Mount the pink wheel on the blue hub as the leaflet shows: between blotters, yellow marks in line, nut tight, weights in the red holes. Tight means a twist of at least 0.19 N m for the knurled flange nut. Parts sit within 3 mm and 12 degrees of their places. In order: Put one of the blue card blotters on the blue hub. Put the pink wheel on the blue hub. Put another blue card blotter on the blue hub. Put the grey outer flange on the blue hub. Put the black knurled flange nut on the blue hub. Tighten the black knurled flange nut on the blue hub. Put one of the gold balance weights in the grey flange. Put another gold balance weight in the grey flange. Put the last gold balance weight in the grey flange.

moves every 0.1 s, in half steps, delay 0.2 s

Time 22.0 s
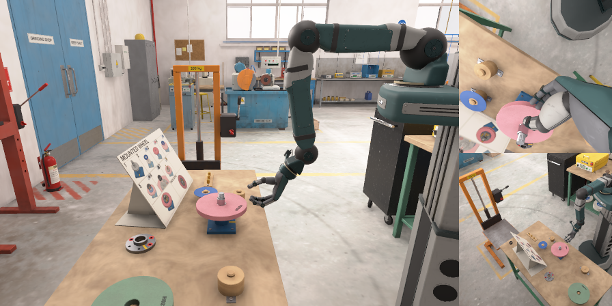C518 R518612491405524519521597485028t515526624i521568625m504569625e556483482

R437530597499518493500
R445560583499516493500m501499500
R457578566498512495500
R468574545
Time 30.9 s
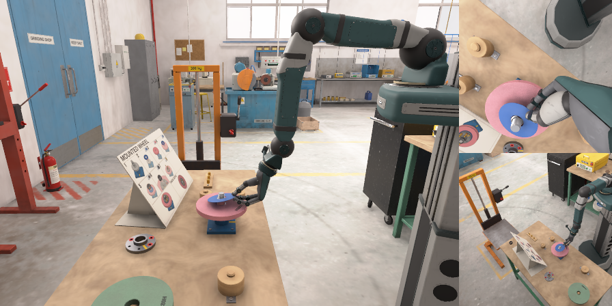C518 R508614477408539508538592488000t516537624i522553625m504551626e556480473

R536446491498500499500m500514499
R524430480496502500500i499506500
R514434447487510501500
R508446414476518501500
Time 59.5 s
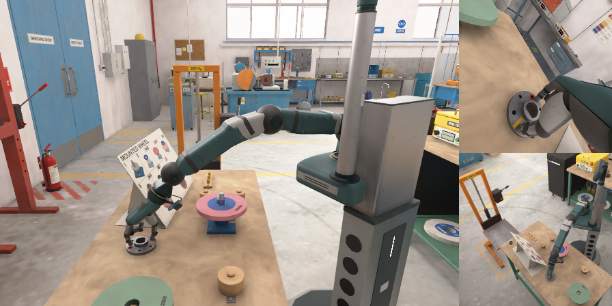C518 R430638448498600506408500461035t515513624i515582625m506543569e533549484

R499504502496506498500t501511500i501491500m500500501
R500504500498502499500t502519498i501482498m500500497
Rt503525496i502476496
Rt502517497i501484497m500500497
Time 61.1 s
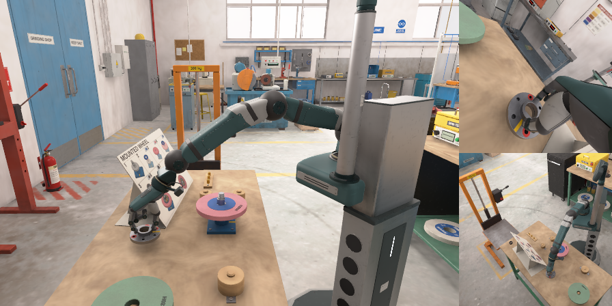C518 R434626451500600500405500470023t515522624i516574625m506545563e536534486

R597438548
R602444547501504498500
R602448547
R603450550501504498500
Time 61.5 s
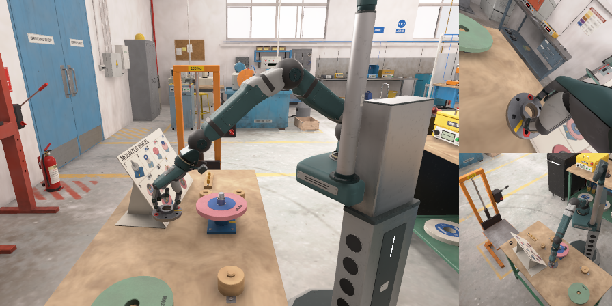C518 R452613460499600500404499472023t515522624i516574625m506545563e549510492

R602452552501504498500
R601460549501504498500
R597470548501504498500
R583484540501504498500
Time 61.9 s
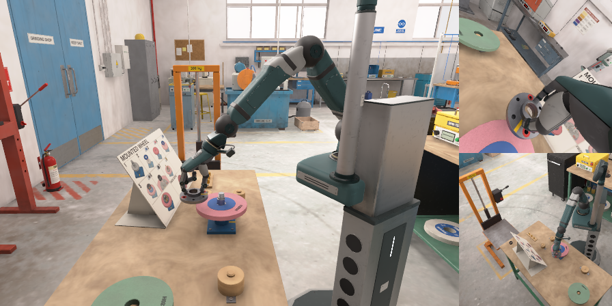C518 R473603470499600500403499475023t515522624i516574625m506545563e566494498

R563494531501504498500
R535506519
R518514510
R507514505
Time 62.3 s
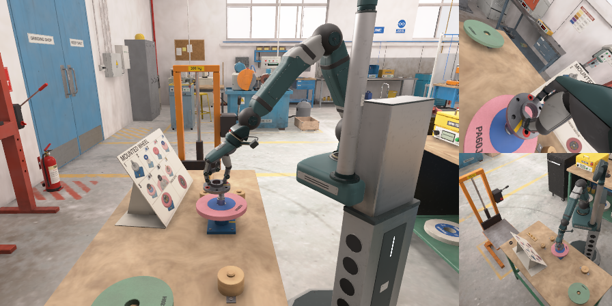C518 R491600478499600500403499478023t515522624i516574625m506545563e580486502

R501508503501500498500
R500504500
hold
R500498500
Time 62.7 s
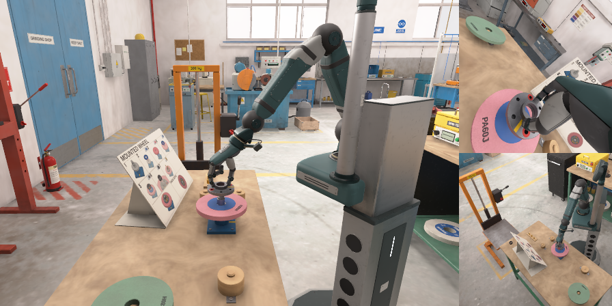C518 R493603479500600500402500478023t515522624i516574625m506545563e579486503

hold
hold
hold
R502512501497502501500
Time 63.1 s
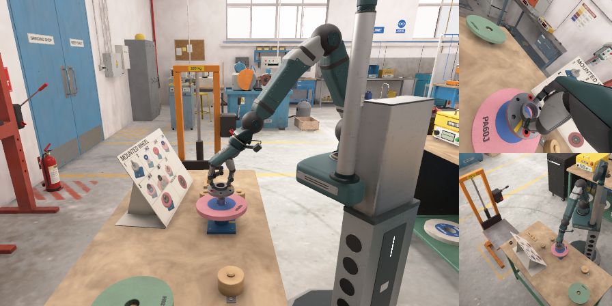C518 R493604479500600500402500478023t515522624i516574625m506545563e579487502

R502528501
R502534501
R500530500
R502526501
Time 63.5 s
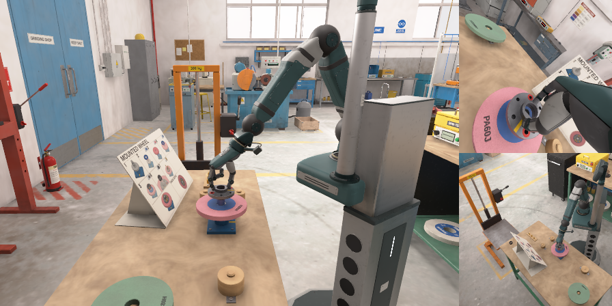C518 R493607479500600499402500479023t515522624i516574625m506545563e576488502

R502526501
R500526500
R500518500
R500508500
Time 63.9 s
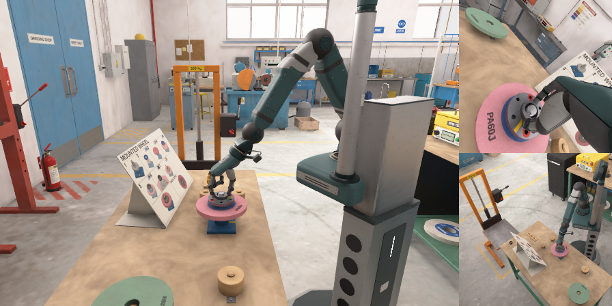C518 R493615479500600499402500479023t515521624i516574625m506545563e570491501

hold
hold
Rt501519496i502482496
Rt500507499i500494499
R500498500t500499500i500501500
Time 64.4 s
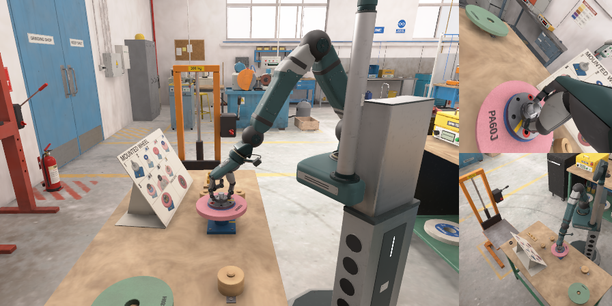C518 R493616479500600499402500479023t515521624i516574625m506545563e570491500

R502488501t500497500i500503500
R501468503t500495500i500505500
R501448509500502500500t500492500i500508500m500499505
R500448537500508500500t501494500i500504500m500500506
R496460570500516500500t501497500m500500506
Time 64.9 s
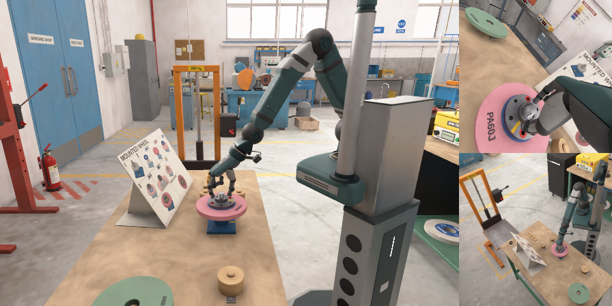C518 R493612480500600499402500479029t515517625i515578625m506544563e572490501

R495482598500524500500m500500506
R495496615500526500500m500499505
R496504622501528498500
R494506626501528498500m500500502
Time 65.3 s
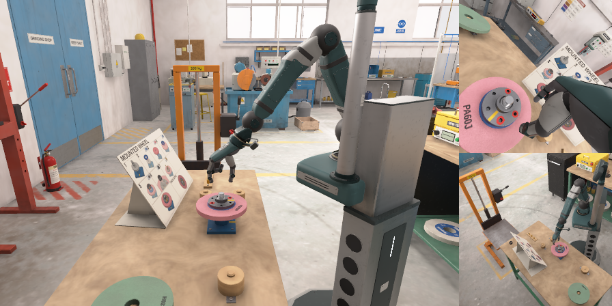C518 R492605494500600499400499492035t515512625i515581625m506544571e579486506

R494506628502528501500
R494506626502526501500
R496506618502524501500
R498504608503522499500
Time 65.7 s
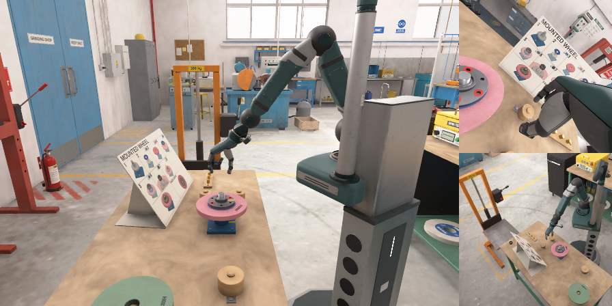C518 R490606522500600499401500514035t515512625i515581625m506543574e577487514

R499504584501516498500
R500502556500512500500
R500502530
hold
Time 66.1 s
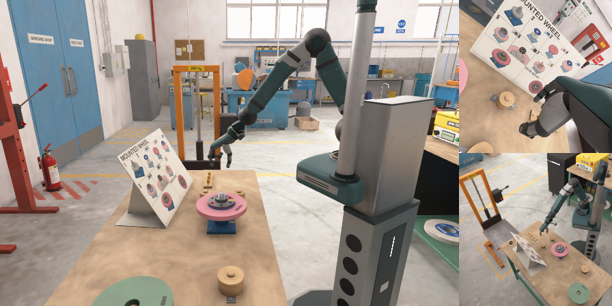C518 R490607537500600499403501525035t515512625i515581625m506544574e576488519

hold
hold
hold
hold
hold
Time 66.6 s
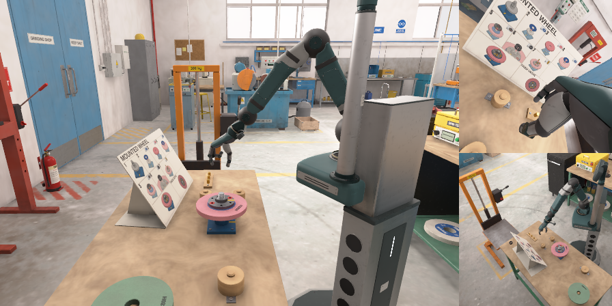C518 R490607540500600500404500527035t515512625i515581625m506544574e575489520

R501500503
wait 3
B501500498
B504500492
B509500484
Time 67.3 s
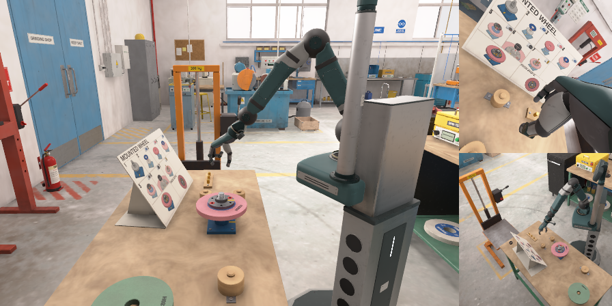C518 R490607540500600500404500527035t515512625i515581625m506544574e575489520

R499500502500500500500 B514500474
B519499465
R501500503 B523499457
B527499451
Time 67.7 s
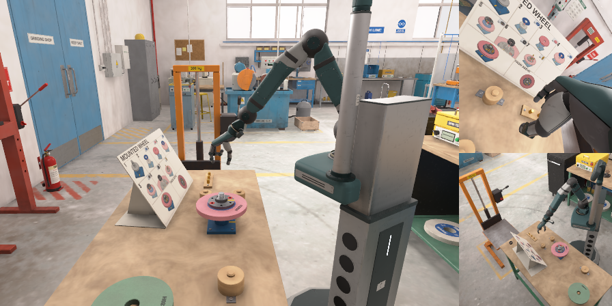C518 R490607548500600500405500531035t515512625i515581625m506544574e574489525

B531498444
B535498436
R501500503 B538498431
B540497426
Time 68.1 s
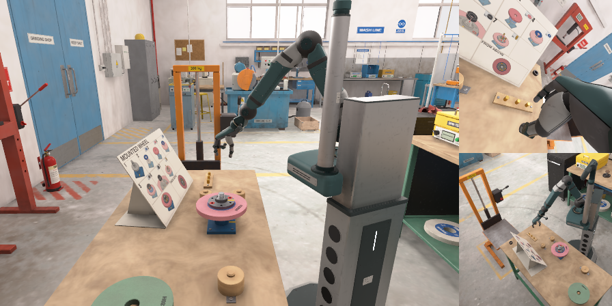C518 R495607580500600500411500546035t515512625i515581625m506544574e574489546

B542497420
B545497419
B546496417
B547496414
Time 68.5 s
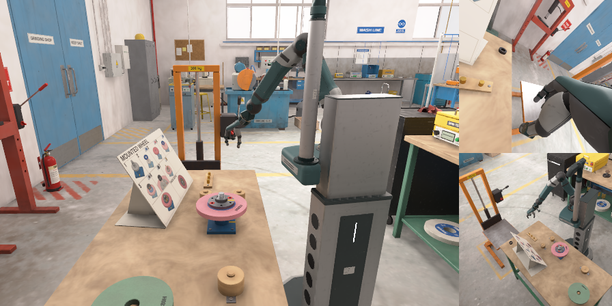C518 R506607616500600500422500562035t515512625i515581625m506544574e577488565

B547496415
B547496416
R502500501 B545496416
B544496419
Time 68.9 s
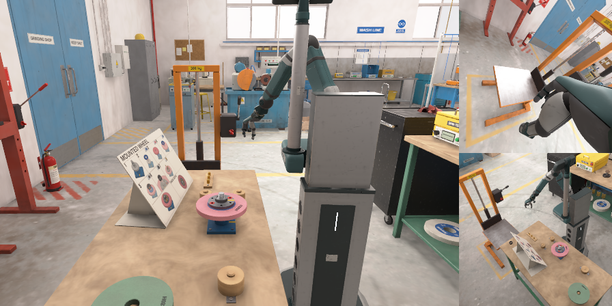C518 R531607658500600500439500579035t515512625i515581625m506544574e587488591

B543496423
B541497428
B537497433
B534497438
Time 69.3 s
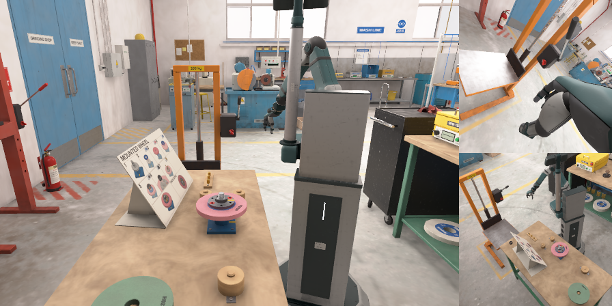C518 R565607692500600500460500592035t515512625i515581625m506544574e603489613

R501498498 B531498444
B527498452
R498500499 B523498458
B519499466
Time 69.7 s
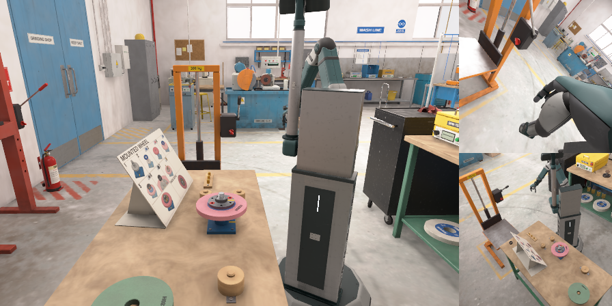C518 R599607714500600500480500598035t515512625i515581625m506544574e622488630

B514499476
B509499483
R497498497
B501499499
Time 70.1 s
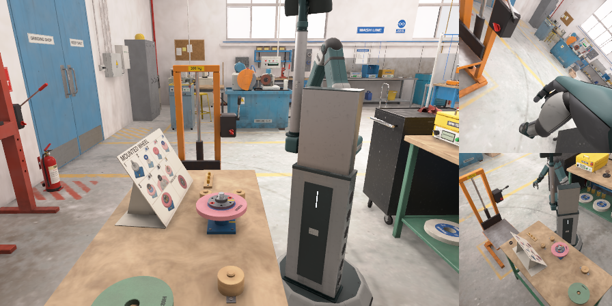C518 R615607721500600500488500599035t515512625i515581625m506544574e629489635

B501499506
R502500501 B502499513
B503499522
R500500500 B504499530
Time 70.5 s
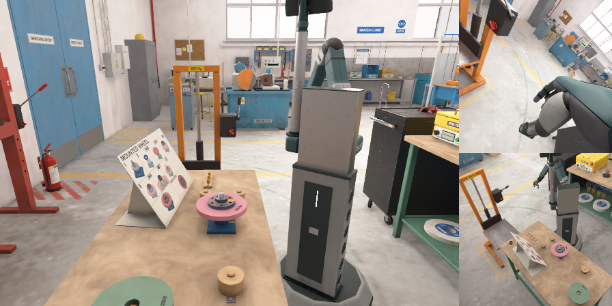C518 R615607721500600500488500599035t515512625i515581625m506544574e629488635

B506499538
R498500499 B507499545
B508499552
B508500558
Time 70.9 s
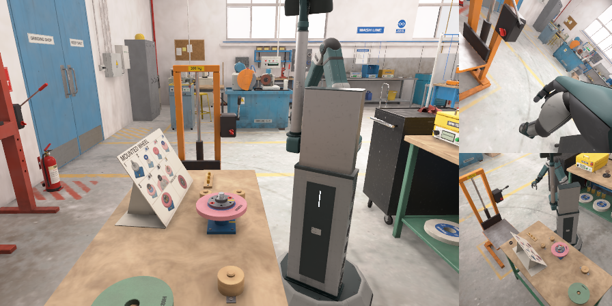C518 R605607722500600500481500598035t515512625i515581625m506544574e626488637

B509500564
B510500569
B511500574
R497500501 B512500579
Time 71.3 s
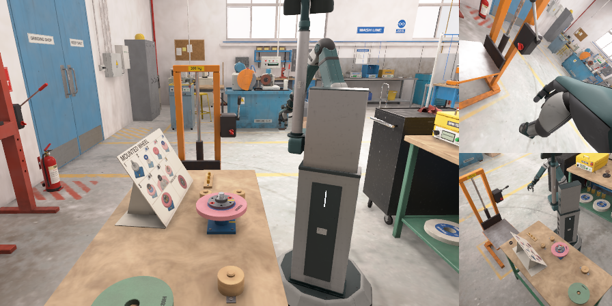C518 R583607719500600500463500593035t515512625i515581625m506544574e618488639

R498500499500498500500 B513500583
B513500587
R500500500 B513500590
B513500592
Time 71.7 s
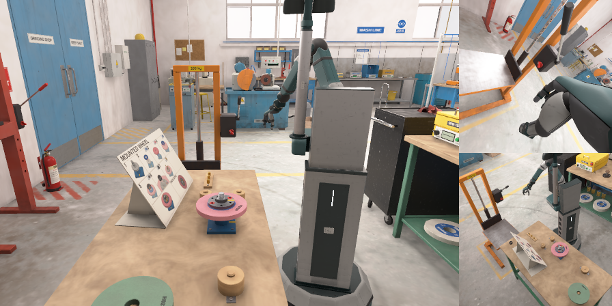C518 R560607712500600500446500584035t515512625i515581625m506544574e611489641

B514500593
B514500595
B514500596
B514500595
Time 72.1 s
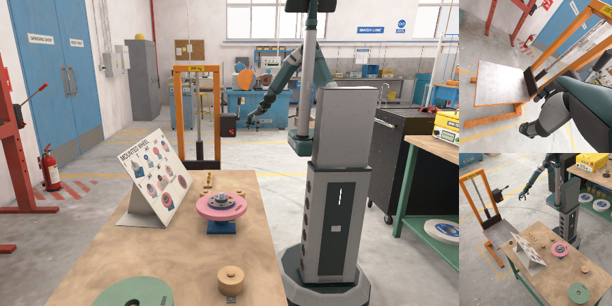C518 R534607697500600500427500568035t515512625i515581625m506544574e600489640

B514500593
B514500592
B514500590
B513500586
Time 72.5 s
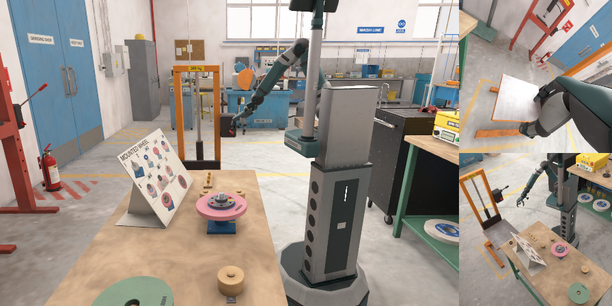C518 R511607675500600500412500548035t515512625i515581625m506544574e590489637

B512500583
B512500578
B511500573
B510500567
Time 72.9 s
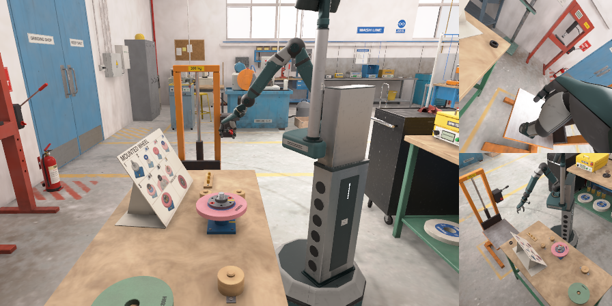C518 R496607650500600500404500526035t515512625i515581625m506544574e581489631

B509500561
B509500554
R501500503 B508500548
B507500541
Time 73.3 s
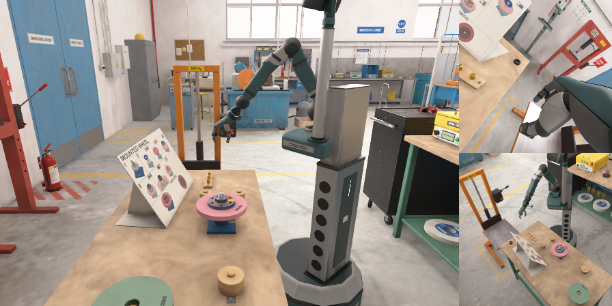C518 R488607629500600500400500508035t515512625i515581625m506544574e575489626

R500498500500500500500 B505499533
R500498500 B504499525
B503499517
R501500503 B502499509
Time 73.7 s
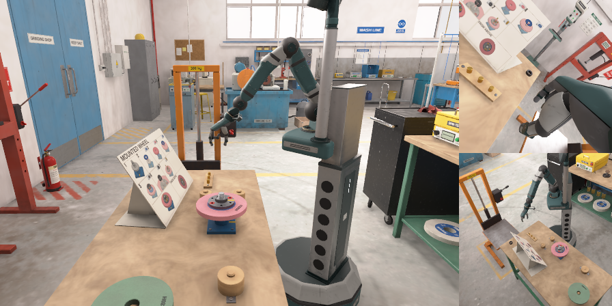C518 R485607615500600500400500496035t515512625i515581625m506544574e572489622

hold
hold
R500500500
hold
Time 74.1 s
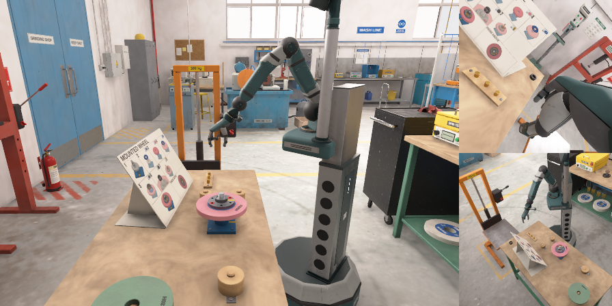C518 R485607611500600500400500493035t515512625i515581625m506544574e572488620

hold
hold
hold
R477506499 B500500500
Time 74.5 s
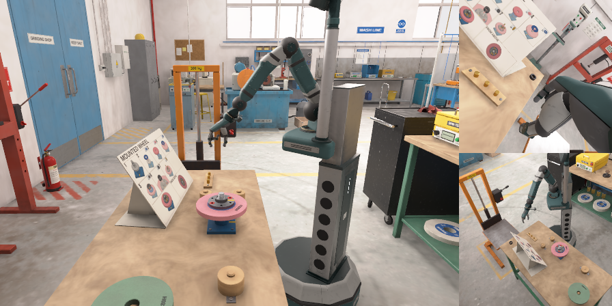C518 R484607611500600500400500493035t515512625i515581625m506544574e571489621

R450514496
R421522492
R403526489
R390530488
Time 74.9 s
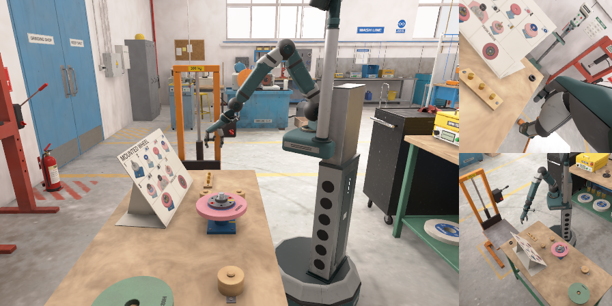C518 R478609610500600500400500493035t515512625i515581625m506544574e567491620

R385532490
R383532489
R385532490
R385532488
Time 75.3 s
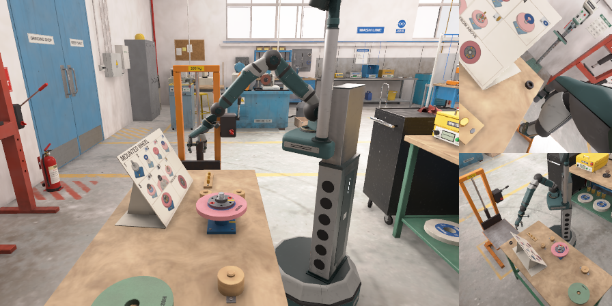C518 R455615608501600500400501493035t515512625i515581625m506544574e551503619

R385530488
R387530489501498503500
R397530491
R423532493
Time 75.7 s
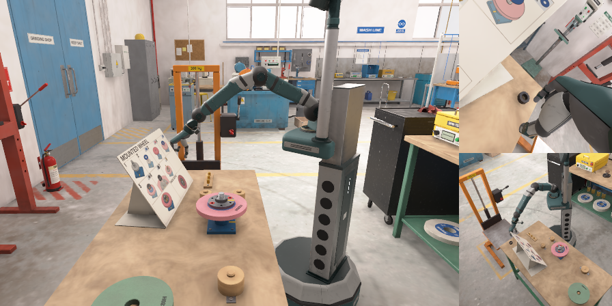C518 R431622605501600500400501493035t515512625i515581625m506544574e536522618

R450532494
R475528498
R489522500
R497516501
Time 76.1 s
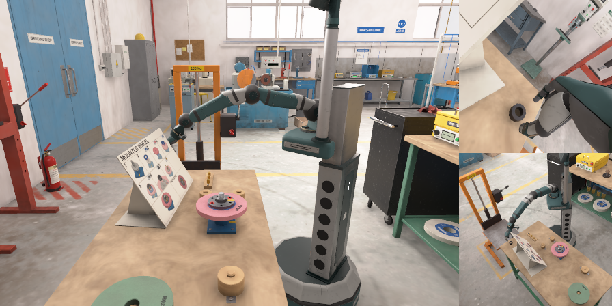C518 R416629604501600500400501492035t515512625i515581625m506544574e527546617

R500512500
R500506500
R500504500
hold
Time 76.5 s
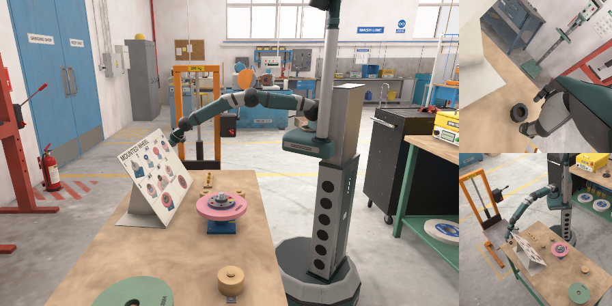C518 R416632604500600500400500492035t515512625i515581625m506544574e527548617

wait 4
R501498498
hold
hold
hold
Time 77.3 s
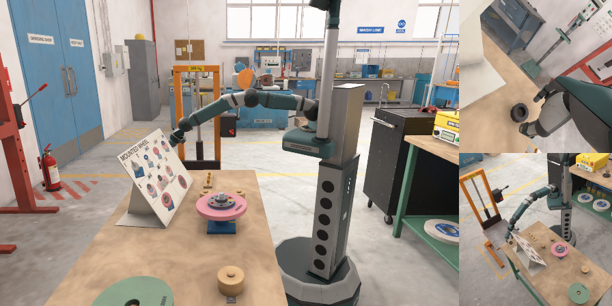C518 R416632604500600500400500492035t515512625i515581625m506544574e527548616

R501514494
R500526489499500502500
R500534489
R499532493
R500526496500500500500
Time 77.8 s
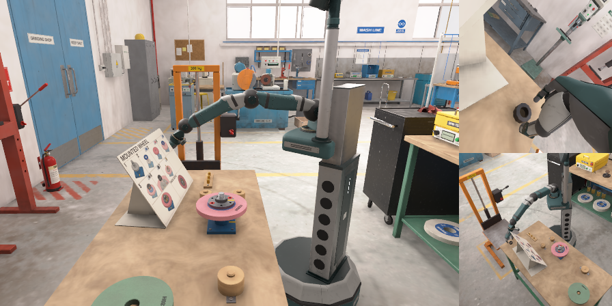C518 R416635602500600500400500492035t515512625i515581625m506544574e526550616

R501520498
R500510500
R500506500
R500504500
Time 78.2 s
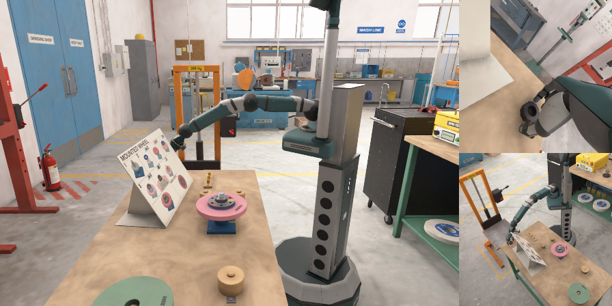C518 R416640602500600500400500492035t515512625i515581625m506544574e526554615

hold
Rt500501500
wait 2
Rt500505500i500495500
hold
Ri500495500
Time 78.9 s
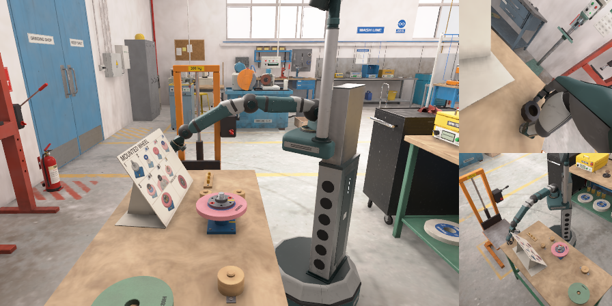C518 R416641602500600500400500491035t515512625i515581625m506544574e526555615

Rt500505500i500495500
Ri500495500
Rt500504500i500495500
Rt500505500i499500500
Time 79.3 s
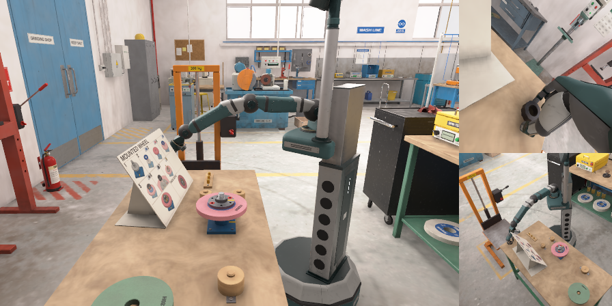C518 R416641602500600500400500491029t515515625i515575626m506544574e526554615

Rt500505500i500501500
Rt500506500
Rt500505499i500494499
Rt501512497i501486497m500500497
Rt501519495i502479495
R501490503t502521495m500500497
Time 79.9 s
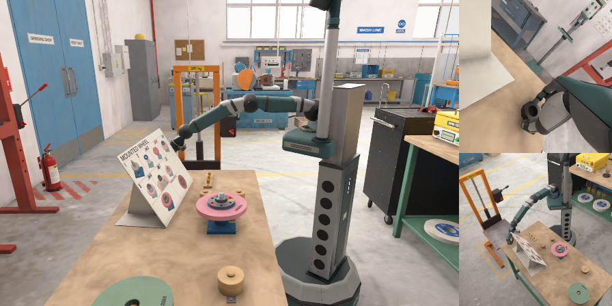C518 R416641602500600500400500491024t515519625i515573626m506544574e526554615

R505466504i503481495m500500497
R521442507m500500497
R553430507502498501500t501520496m500500497
R584434507m500500497
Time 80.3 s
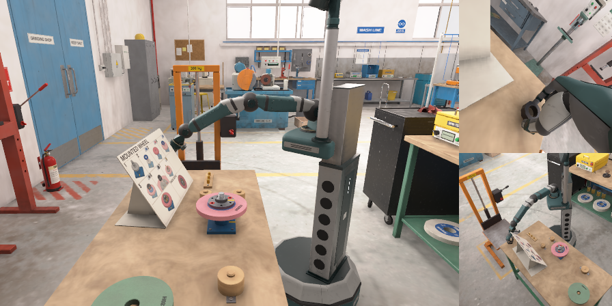C518 R416637602500600500400500492022t515520624i515571625m506544570e527547616

R606446506
R618456504m500500497
R622458504
R622458495500498496500m500500497
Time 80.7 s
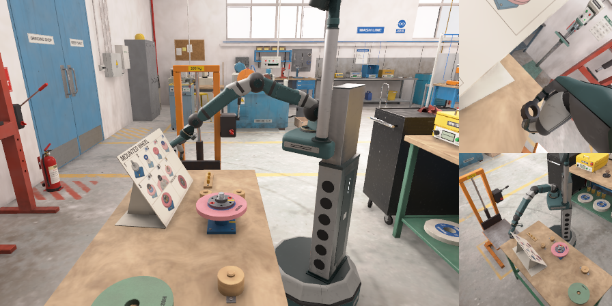C518 R431626603499600500400499491022t515520624i516571625m506544567e534526616

R620460479502494496500
R612462456501488498500
R601464432501484498500m500501499
R581470406500480496500
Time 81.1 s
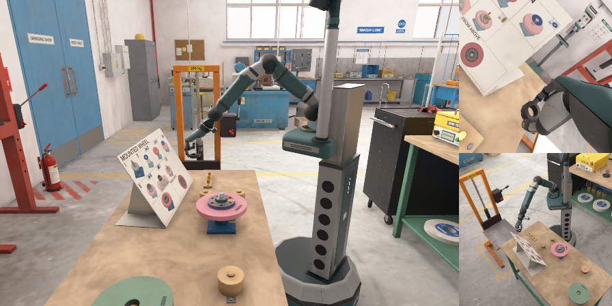C518 R456617602499600500401499489022t515520624i516571625m506544564e549505616

R561476387499476497500
R543482373499474497500
R533484366499474497500
R526486363499474497500
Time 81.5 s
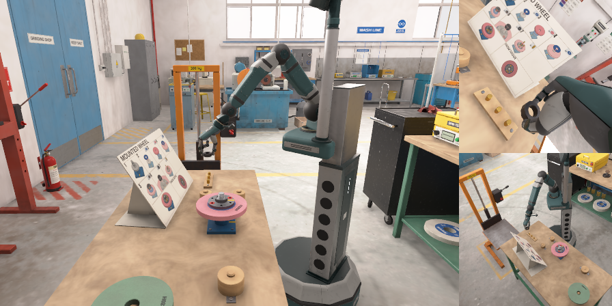C518 R474611586499600500403499475022t515520624i516571625m506545563e561496611

R524488360500474500500t503520496
R524488360500474500500
R524486360498476499500
R526486361498476499500
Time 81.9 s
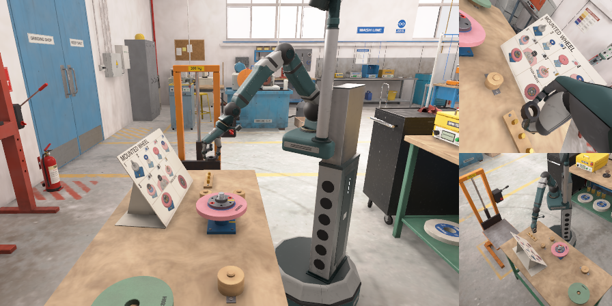C518 R480608556500600501411500455022t515520624i516571625m506545563e564497599

R526488361500476500500
R526488361500478500500
R526488361498480499500
R526486363497480501500
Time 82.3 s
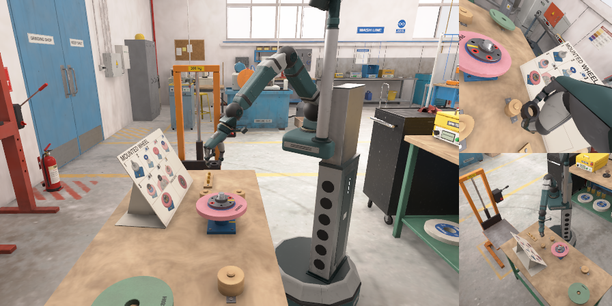C518 R485605529500600501419501441022t516520625i516571625m506545563e564502589

R527486366497480501500
R525488369498482499500
R524488376498484499500
R520492396497486501500
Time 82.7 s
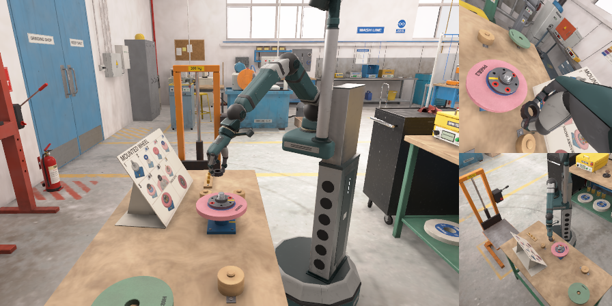C518 R489603501500600501429501430022t516520625i516571625m506545563e563510577

R518500423499490502500
R512510451500494500500
R507516473
R503518488497500501500
